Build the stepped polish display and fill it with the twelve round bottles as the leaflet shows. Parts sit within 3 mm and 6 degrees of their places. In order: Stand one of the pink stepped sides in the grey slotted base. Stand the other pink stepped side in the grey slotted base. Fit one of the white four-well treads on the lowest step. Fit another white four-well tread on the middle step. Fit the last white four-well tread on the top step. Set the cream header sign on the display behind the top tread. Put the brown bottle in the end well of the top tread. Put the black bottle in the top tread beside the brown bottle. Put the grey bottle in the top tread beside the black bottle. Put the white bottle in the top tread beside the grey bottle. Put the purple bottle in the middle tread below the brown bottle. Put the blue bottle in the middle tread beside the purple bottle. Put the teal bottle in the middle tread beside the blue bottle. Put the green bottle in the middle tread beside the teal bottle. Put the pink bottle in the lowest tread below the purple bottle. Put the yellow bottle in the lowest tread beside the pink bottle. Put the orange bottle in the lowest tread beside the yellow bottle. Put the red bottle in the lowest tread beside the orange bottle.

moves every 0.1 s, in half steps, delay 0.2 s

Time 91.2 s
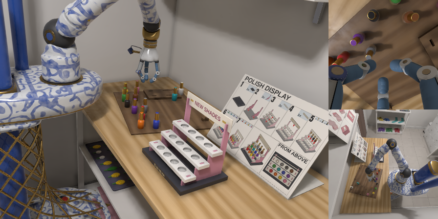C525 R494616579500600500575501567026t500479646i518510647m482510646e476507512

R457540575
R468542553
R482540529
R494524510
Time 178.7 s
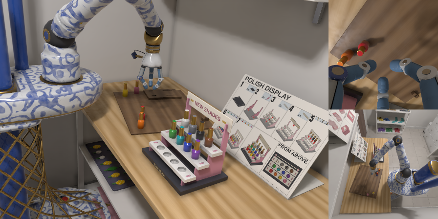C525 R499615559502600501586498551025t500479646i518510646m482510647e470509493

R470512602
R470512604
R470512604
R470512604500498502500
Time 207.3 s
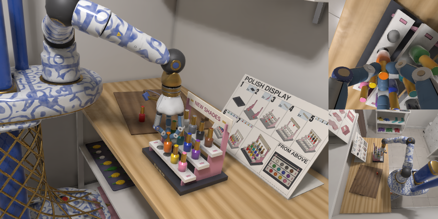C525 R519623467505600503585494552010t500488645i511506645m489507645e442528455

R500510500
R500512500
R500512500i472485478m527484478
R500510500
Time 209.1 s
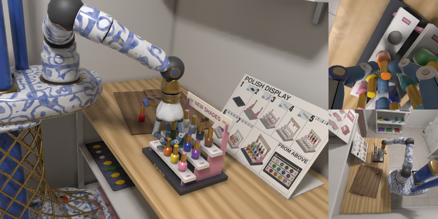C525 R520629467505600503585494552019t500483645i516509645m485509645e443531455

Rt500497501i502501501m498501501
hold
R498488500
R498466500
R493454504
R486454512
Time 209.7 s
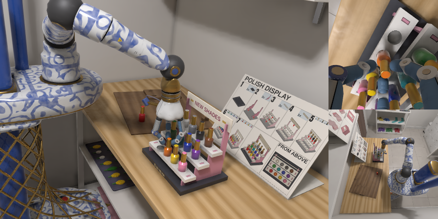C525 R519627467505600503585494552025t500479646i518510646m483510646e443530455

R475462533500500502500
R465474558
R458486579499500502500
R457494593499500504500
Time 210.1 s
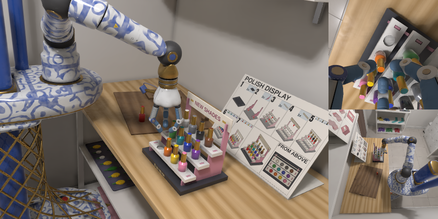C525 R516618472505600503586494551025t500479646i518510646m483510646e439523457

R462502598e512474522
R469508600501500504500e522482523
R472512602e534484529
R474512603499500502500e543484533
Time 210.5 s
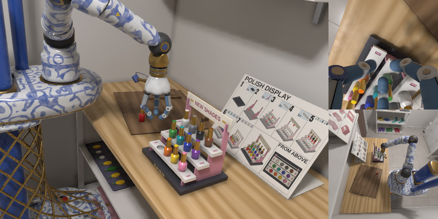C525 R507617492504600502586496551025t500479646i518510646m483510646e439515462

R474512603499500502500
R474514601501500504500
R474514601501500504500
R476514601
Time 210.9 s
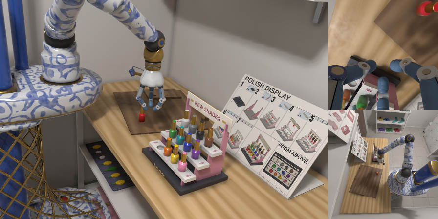C525 R502620514502600500586498551025t500479646i518510646m483510646e448511469

R477516596500500502500
R475520591
R480526571
R488534544
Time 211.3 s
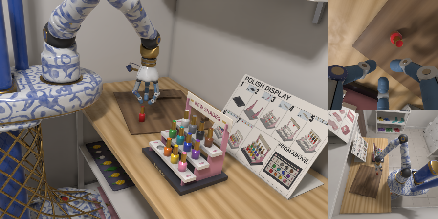C525 R496623536500600500586500551025t500479646i518510646m483510646e460510480

R495528522
R498514507
R498502500
hold
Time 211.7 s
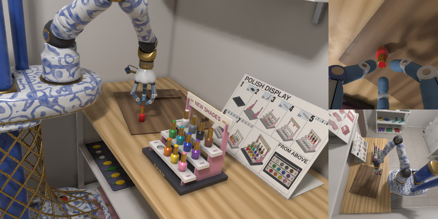C525 R494629544500600500586500551025t500479646i518510646m483510646e470513487

hold
R501516498
R501530496
R499532496
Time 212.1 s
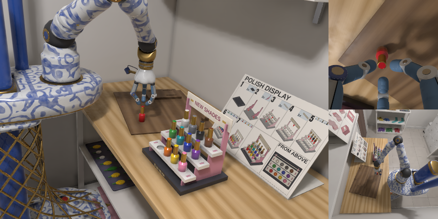C525 R494631544500600500586500551025t500479646i518510646m483510646e470514487

R500526498
R500514500
R500504500
hold
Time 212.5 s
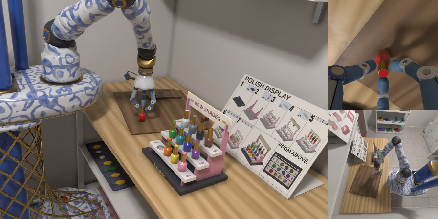C525 R494636544500600501586500551025t500479646i518510646m483510646e473517488

hold
Rt500502500i498499500m502499500
Rt500504500i496498500m504498500
hold
Rt500504500i496498500m504498500
Rt500504500i496498500m504498500
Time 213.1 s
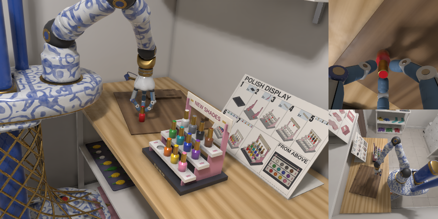C525 R494636544500600501586500551020t500482646i516509646m485509646e473517488

Rt500504500i496498500
Rt500503498i494497497m505497497
Rt500512493i483490489m517490489
R500498500t500520488i474485480m526485480
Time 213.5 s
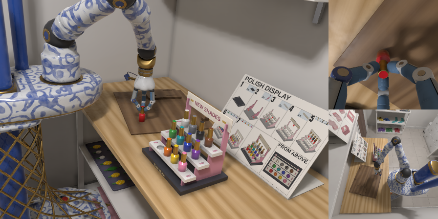C525 R494636544500600501586500551013t500485647i513508647m488507647e473517488

R500480494i476485482m524486482
R503462481t500517491i479487485m521488485
R509458452t500515491i480488486m520489486
R514464424
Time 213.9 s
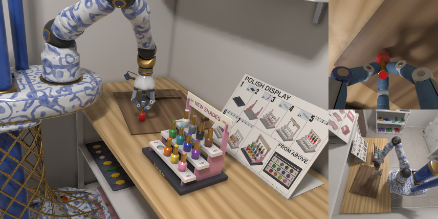C525 R494635543500600500586500551010t500486645i511507646m489506645e472516487

R518472405501500498500t500518490i477486483m523487484
R520478396t500521487i474484479m526485479
R519480392501500498500t500524485i470482475m530483475
R521482392501500498500
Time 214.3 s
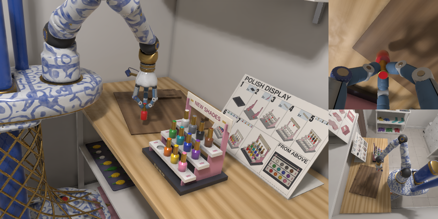C525 R497626525501600501586498551010t500487645i511507646m489506645e455511474

R521482394501500496500
R521480394t500522487i473483478m527485479
R525480395500500498500t500519489i476485481m524486482
R530484398500500498500t500520488i474484480m525486481
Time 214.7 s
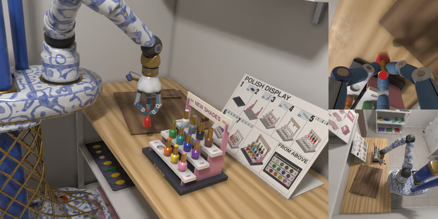C525 R501622502503600503586496551009t500487645i511507645m490506645e441513464

R538490410500500498500t500523486i472483477m528484478
R544498427500500498500t500524485i470482475m529483476
R538512455
R528524481
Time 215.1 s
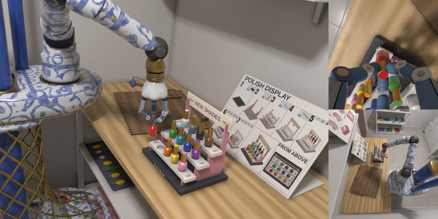C525 R507619483504600504586495551010t500487645i511507645m490506645e436517460

R516518496
hold
R500500500500500498500t500522487i473483478m527485479
Rt500516491i479486485m521489486
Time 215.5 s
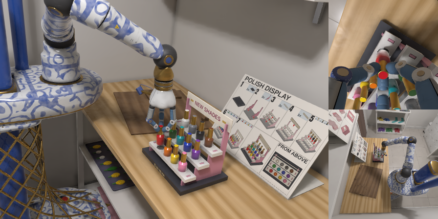C525 R513623476504600504586495551009t500487645i511507645m490506645e440522458

hold
R502506501
R505512503
R505514503
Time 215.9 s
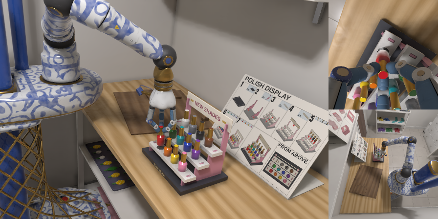C525 R513623476505600503586494551010t500486645i511507646m489506645e440522458

R500512502
R498510500
R500510500
R500510500
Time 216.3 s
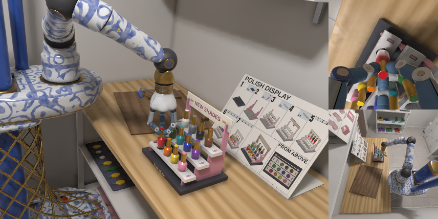C525 R514626477505600503585494552010t500486645i511507646m489506645e441524457

R500510500
hold
hold
hold
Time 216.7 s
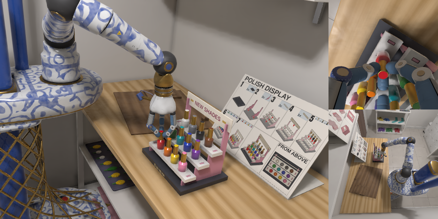C525 R514628477505600503586494551010t500486645i511507646m489506645e442525457

R500500500t500509496i489492493m511494494
Rt500501500i499500500m501500500
Rt500499500i501500500m499500500
Rt500499500i501501500m499501500
Rt500498499i501500499m499501499
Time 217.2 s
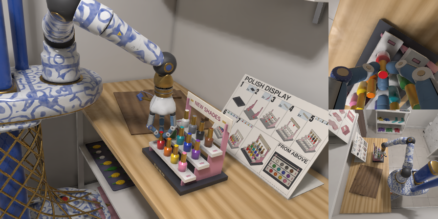C525 R514628477505600503586494551012t500486646i512507646m489507646e442525457

Rt500498499i502501499m498501499
Rt500497499
Rt500498500i503502500m497501500
Rt500500501
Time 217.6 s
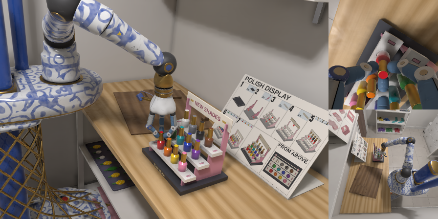C525 R514628477505600503586494551017t500483645i514508645m487508645e442525457

hold
Rt500500501m499501500
Rt500498501i501500501m498501501
Rm498501501
R500488500t500493500i505503501m494504501
R498466499t500488500i510506500m490506500
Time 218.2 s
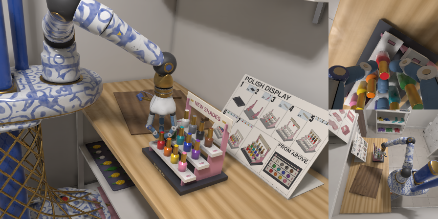C525 R514628477505600503586494551022t500481646i517510646m484509646e442525457

R495452495500494500500t500484500i514508500m486508500
R491452490500486500500t500483500i515509500m484509500
R490456484498478500500t500483500i516509500m484509500
R491458480499470502500t500484500i515509500m485509500
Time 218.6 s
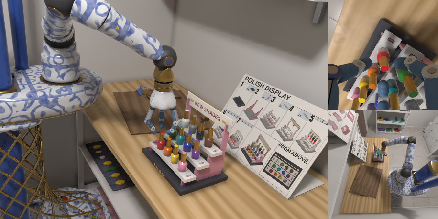C525 R513621476505600503584494554050t500466647i529516647m472516646e438521458

R495462479499466502500
R499468480499466502500
R501472481499466502500
R504474483498464500500
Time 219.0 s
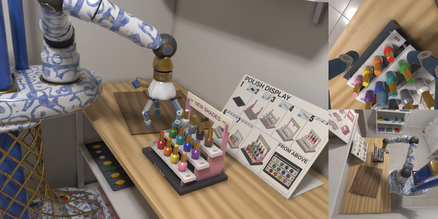C525 R511612472503600503570495572087t500448647i545526647m456526647e434520457

R506476484498464500500
R506476484498466500500
R506476484498466500500
R508476484498466500500
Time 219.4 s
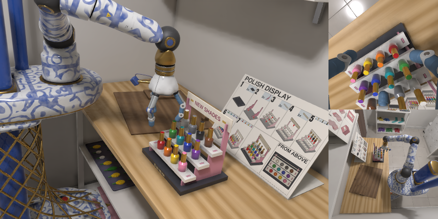C525 R512607468502600503548497588089t500448647i546526647m454526646e434521456

R509474485498466500500
R509474485498464500500
R510474483496464501500
R510472481496466501500
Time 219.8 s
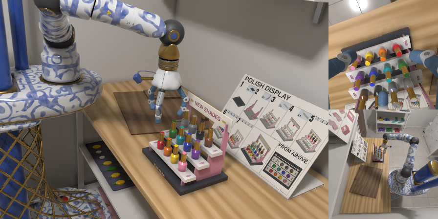C525 R514601464500600502524498597089t500448647i546526647m454526646e434522456

R512468481498472500500
R511468479498482500500
R508476484498490500500
hold
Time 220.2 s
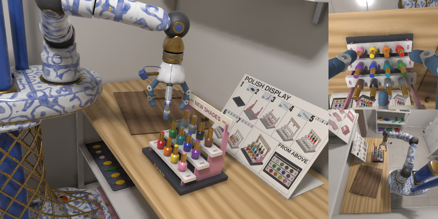C525 R516595461500600501502499600089t500448647i546526647m454526646e435522456

hold
R500500500
hold
hold
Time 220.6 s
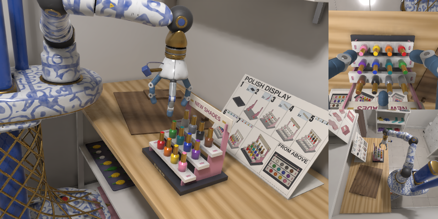C525 R517592458499600500498500600089t500448647i546526647m454526646e436522457

hold
hold
hold
hold
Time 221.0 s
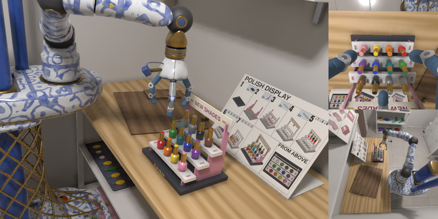C525 R517593458499600500498500600089t500448647i546526647m454526646e436522457

hold
hold
hold
hold
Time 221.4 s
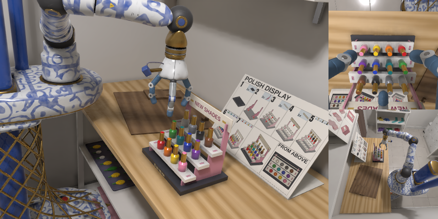C525 R517593458499600500498500600089t500448647i546526647m454526646e436522457

done
